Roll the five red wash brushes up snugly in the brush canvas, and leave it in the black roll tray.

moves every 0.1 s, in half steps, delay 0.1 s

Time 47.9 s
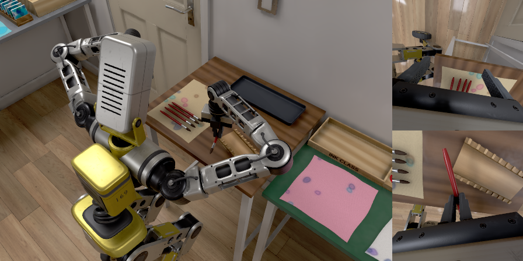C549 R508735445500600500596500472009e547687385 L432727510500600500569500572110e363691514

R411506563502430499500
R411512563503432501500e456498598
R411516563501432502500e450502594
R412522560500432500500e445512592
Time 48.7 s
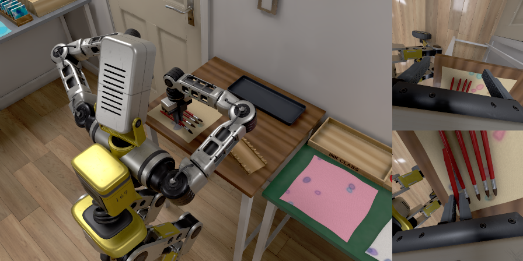C549 R469743471500600500573500569009e524691428 L432727510500600500569500572110e363691514

R475540519500492500500
R489530509
R497518503502502499510
R500508500500500500505
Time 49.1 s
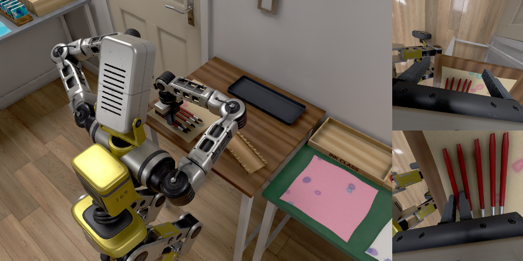C549 R464751475500600500568500574010e522695431 L432727510500600500569500572110e363691514

hold
hold
hold
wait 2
R502484499
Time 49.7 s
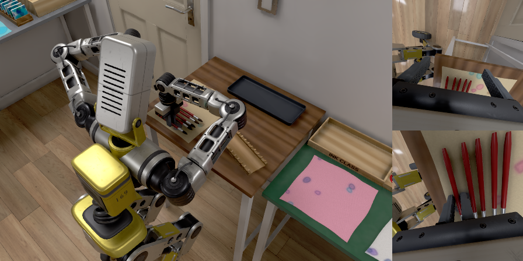C549 R464751475500600500568500574014e522695431 L432727510500600500569500572110e363691514

R503468497500502500514 L501502497500500500460
R512454486 L508514484500500500460
R525448472500500500500 L517526469500498500460
R545456453e543476452 L523530462500498500460
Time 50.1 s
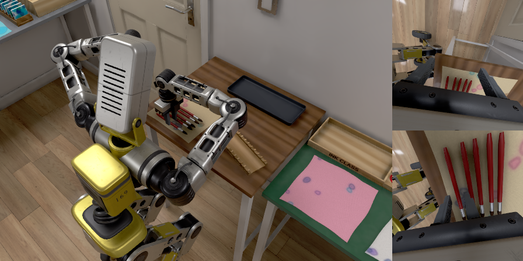C549 R465745474500600500568500573028e522692430 L433728509500600500569500572077e363691514

R559472439e557484435 L523532460500500500460
R562490435 L523532460
R556502442 L523532460497498499500
R545508453 L523532462
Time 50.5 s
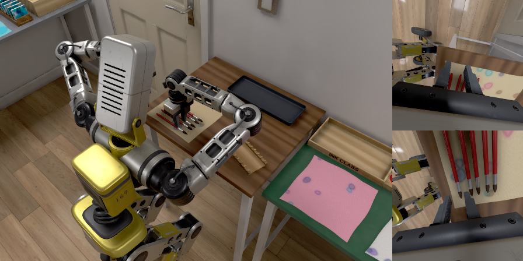C549 R478739461499600500568500573028e536690414 L438735499500600500569500572028e369689516

R533510465 L520530466
R518506480 L512518478
R506502493 L505506491
hold
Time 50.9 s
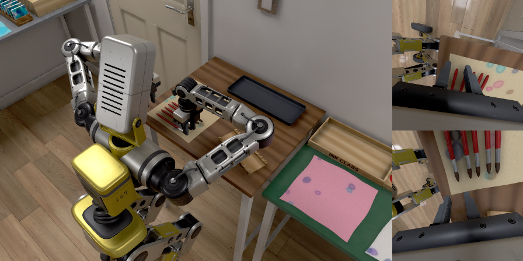C549 R484740455499600500568500573028e540692409 L442740494500600499568500573028e373689517

hold
R498518501 L501518497
R494536502 L500536496
R494548502 L500548496e506508504
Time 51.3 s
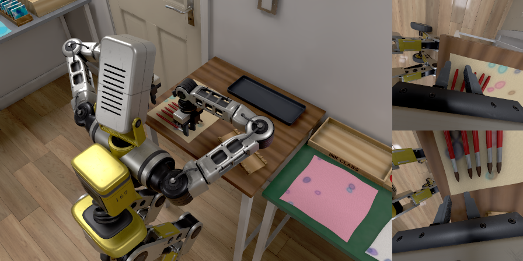C549 R483744455500600500568500573028e540693410 L442744493500600499568500573028e374690518

R494548502 L501546497
R496534502 L502534499
R498520501 L500520500
R500508500 L500508500
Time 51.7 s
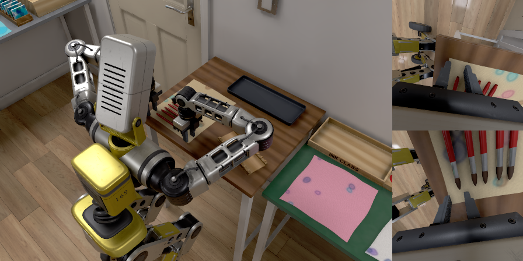C549 R482751455500600500568500573028e540697411 L442751493500600499568500573028e375691519

hold
hold
R499504498500500500490 L499504498500500500490
R500504500500500500490 L499504498500500500490
R502504499500500500491 L500504500500500500491
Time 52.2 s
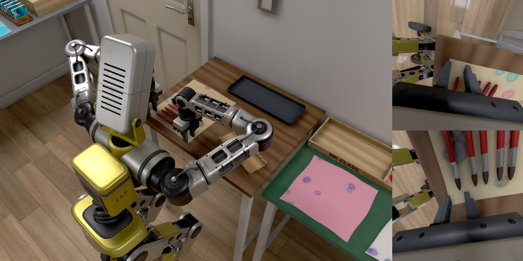C549 R482751455500600500568500573019e540697411 L442751493501600500568500573018e375691519

R502504499498500501491 L500504500500500500491
R500504500498500501495 L500504500500500500495
hold
hold
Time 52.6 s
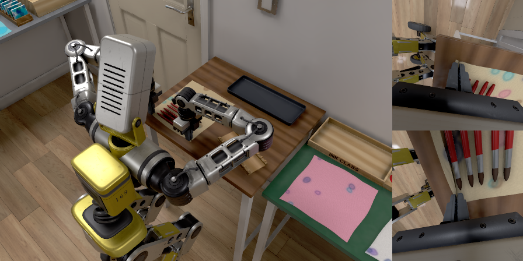C549 R482751455500600500568500573003e540697411 L442751492501600500568499573002e375691519

hold
hold
hold
hold
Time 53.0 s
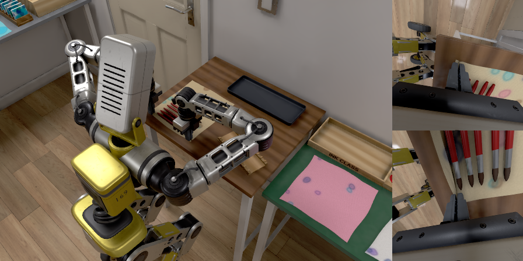C549 R482751455500600500568500573003e540697411 L442751492501600500568499573002e375691519

hold
hold
hold
hold
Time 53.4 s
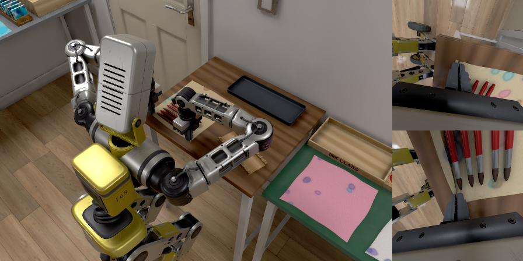C549 R482751455500600500568500573003e540697411 L442751492501600500568499573002e375691519

hold
hold
hold
hold
hold
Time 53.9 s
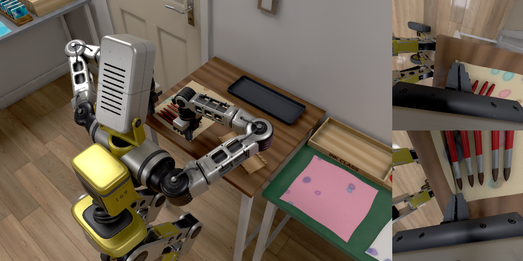C549 R482751455500600500568500573003e540697411 L442751492501600500568499573002e375691519

hold
hold
hold
hold
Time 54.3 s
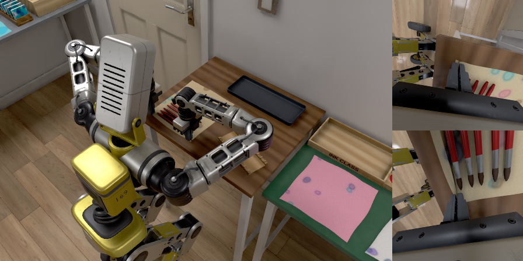C549 R482751455500600500568500573003e540697411 L442751492501600500568499573002e375691519

hold
hold
hold
hold
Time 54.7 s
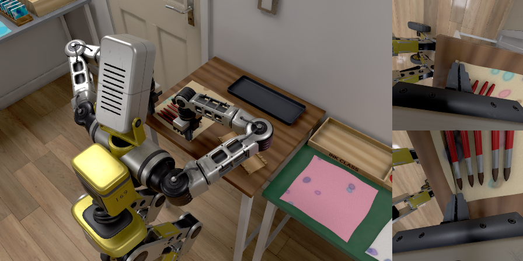C549 R482751455500600500568500573003e540697411 L442751492501600500568499573002e375691519

hold
hold
hold
hold
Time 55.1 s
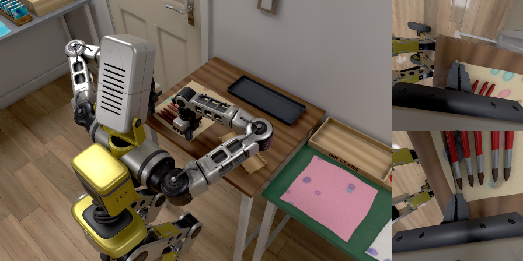C549 R482751455500600500568500573003e540697411 L442751492501600500568499573002e375691519

hold
hold
hold
hold
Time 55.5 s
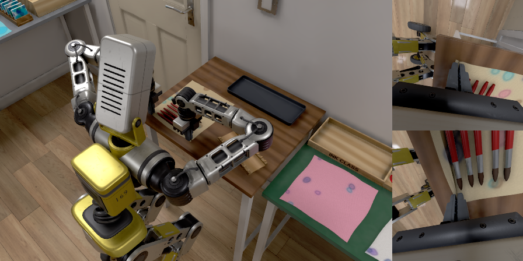C549 R482751455500600500568500573003e540697411 L442751492501600500568499573002e375691519

hold
hold
hold
hold
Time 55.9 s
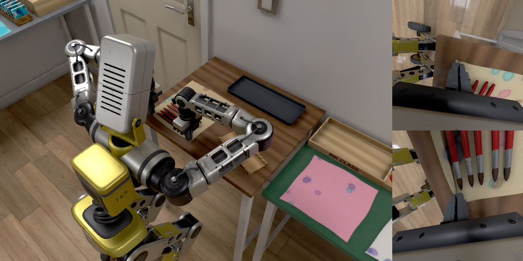C549 R482751455500600500568500573003e540697411 L442751492501600500568499573002e375691519

hold
hold
hold
hold
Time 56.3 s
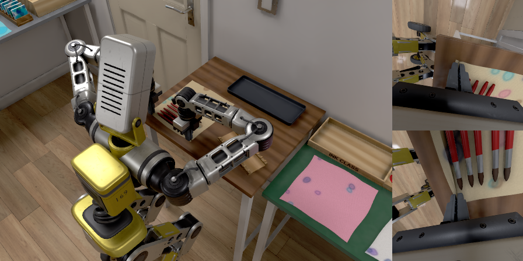C549 R482751455500600500568500573003e540697411 L442751492501600500568499573002e375691519

hold
hold
hold
hold
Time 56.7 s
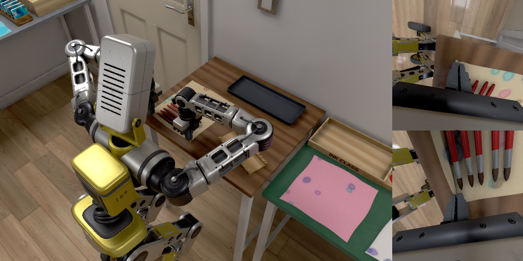C549 R482751455500600500568500573003e540697411 L442751492501600500568499573002e375691519

hold
hold
hold
hold
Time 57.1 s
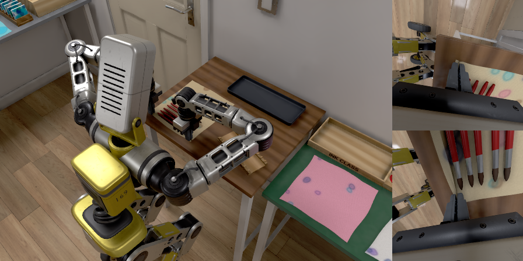C549 R482751455500600500568500573003e540697411 L442751492501600500568499573002e375691519

R502496499 L501496502
R503486501 L501488502
R506474504 L502476506
R510468509 L507468512
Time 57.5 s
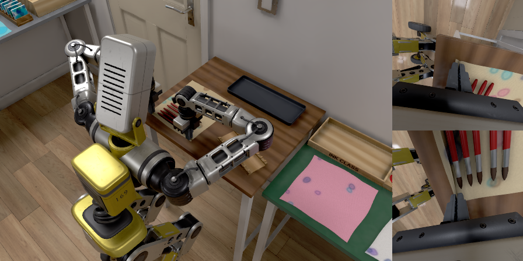C549 R483749455499600500568501573002e540696411 L442749493501600500568500573002e375691519

R520464518e499478492 L517464521
R528464525 L525464529
R535470533 L531470537
R538480539 L537478541
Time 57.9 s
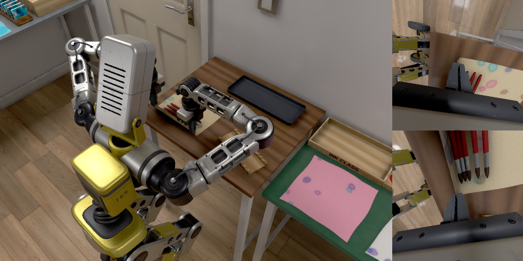C549 R487742459499600500568501573002e540693410 L446742498501600500568500573002e376689518

R541492541 L539492542e531486502
R541502541 L539502542
R539512538 L537512541
R536518535 L533518538
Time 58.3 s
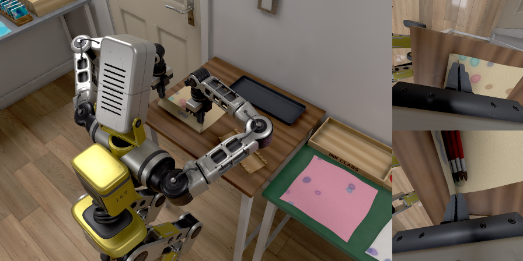C549 R495740468499600500568501573002e539693411 L455740506501600500568500573002e382687519

R530524531 L528524532
R525528524 L522528526
R518530516 L514530518
R511528511 L509528511
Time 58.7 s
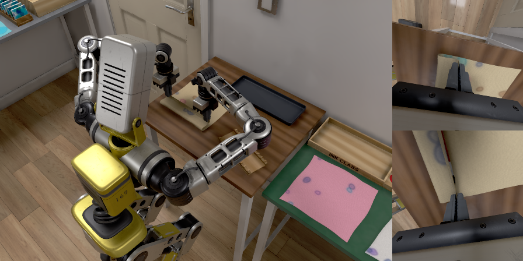C549 R502746475499600500568501573002e539697413 L461746513501600499568500573002e388689521

R506524504 L505524507
R503520501502500499510 L502520504501500502510
L498512501
R500506500
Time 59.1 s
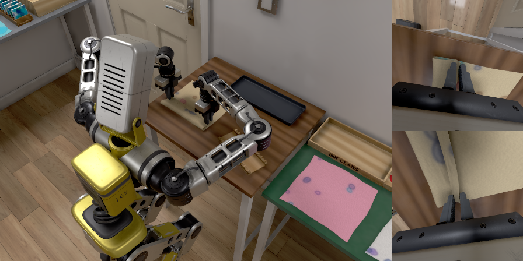C549 R502750475499600501568500573012e540700413 L461750514500600500568500573012e390690521

hold
hold
hold
hold
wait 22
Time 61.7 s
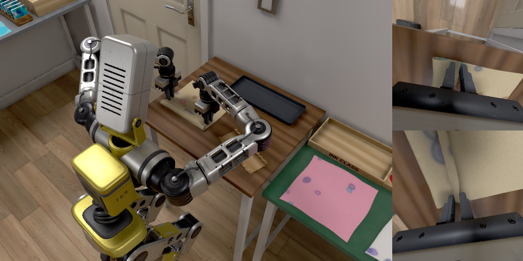C549 R502750475499600501568500573012e540700413 L461750514500600500568500573012e390690521

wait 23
R500486500e496486502 L501486502500500500503
R498472501500500500518 L502472499500500500518
R487462505 L505462487
R475462508498500501538 L512462476500500500538e510476494
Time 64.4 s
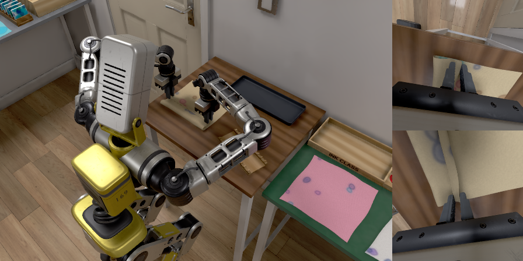C549 R502747475500600501568500573012e539697413 L461747514500600500568500573012e390689521

R459470515 L515470459e520472492
R447482518500500500540 L520482448500500500523
R446496516500500500535 L519496447
R456504514 L515504457
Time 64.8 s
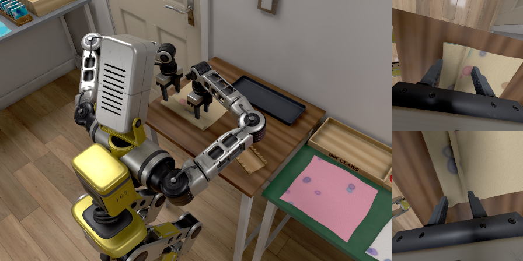C549 R493741479499600500568500573062e533694420 L465741504500600500568500573062e395684520

R475504508 L509506475
R492502501
hold
R500500500
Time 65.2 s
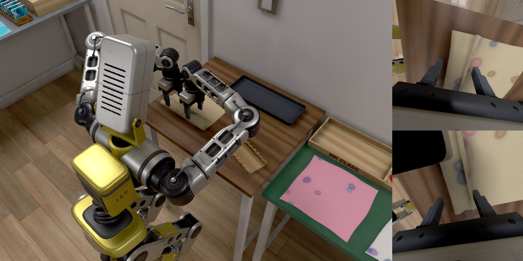C549 R488741480499600500568501573062e531694422 L467742500500600500568500573062e397684519

R501504502500500500497 L500502500500500500497
R501518502 L500516500
R500532500 L501532502
R500536500 L501536502
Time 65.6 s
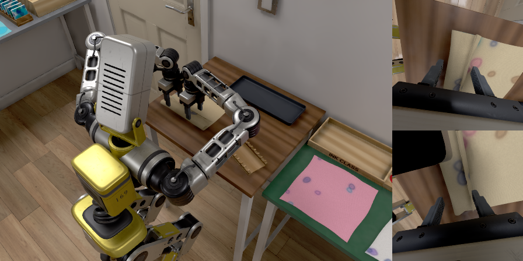C549 R488744480499600500568501573059e532696422 L467744500500600500568500573059e398685520

R500530500 L500532500
R500524500 L500524500
R500518500e502504499 L500518500
R500510500e501496497 L499510498
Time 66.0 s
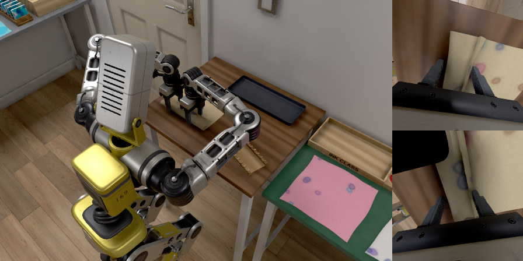C549 R488750480499600500568501573059e532698423 L467750500500600500568500573059e398687521

R499502498502500499493 L497504497500500500493
R496500495 L497500497
R493502494500500500493 L496500495500500500493
R493504494 L493502494
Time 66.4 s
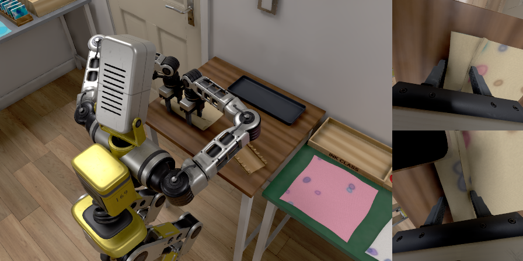C549 R488751479500600501568500573052e532698422 L466751499500600500568500573052e398688521

R495504493500500500490 L493504494500500500490
R496502495500500500493 L495504493500500500493
R495502493500500500497 L495504493500500500497
R495502493 L493504494e499496498
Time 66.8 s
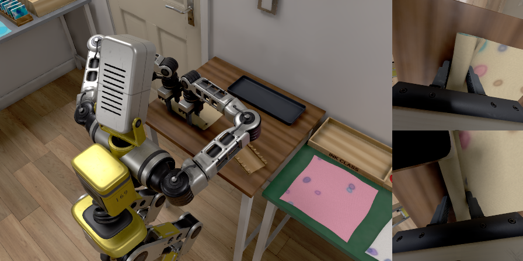C549 R487751478500600501568500573038e532698422 L465751498500600500568500573038e397688521

R493502494498500501491 L492504492498500501489e495494498
R488502488 L486504486
R481502480 L481504480498500501497
R477502475 L477504475
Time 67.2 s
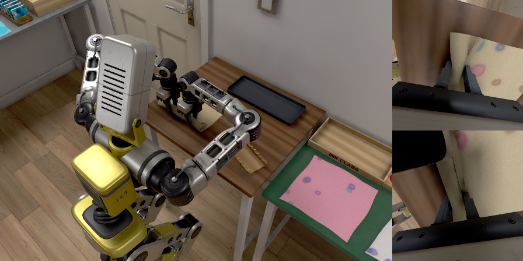C549 R485751477500600500568500573025e532698422 L464751496501600500568499573026e396687521

R477502475500500500500 L477504475
R477502475 L475504476
R477502475 L475504476
R477502475 L477504475
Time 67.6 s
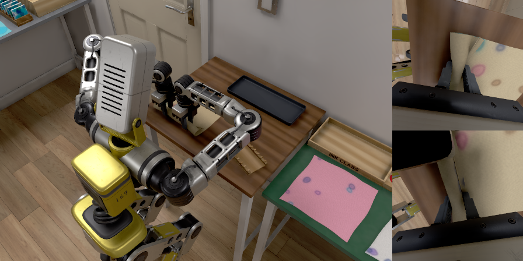C549 R480751471500600501568500573025e533697421 L459751491501600500568499573023e393687520

R479502476 L477502477501500502503
R486498486 L485498485
R496492495 L495494493498500501500
R507490506 L506490504498500501497
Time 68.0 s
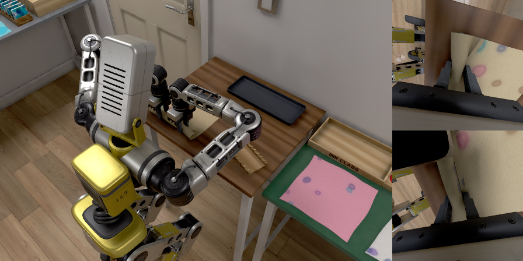C549 R476751467500600500568500573025e532697422 L455751487500600500568499573026e391686520

R514488514500500500515 L512490514500500500514
R517490519 L517490519500500500500
R517492521500500500522 L519492520500500500520e508492499
R520496522 L522496521
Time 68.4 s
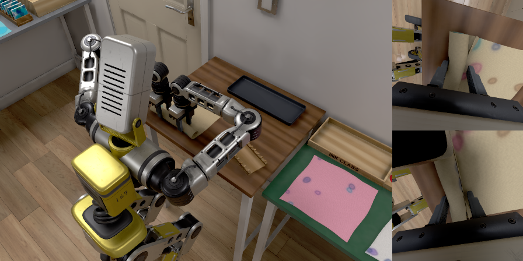C549 R478749469500600500568500573040e533696421 L457749489500600500568500573040e392686520

R522500521 L522500521
R522502521 L521502524
R523500523 L521500524
R519496520 L519496520
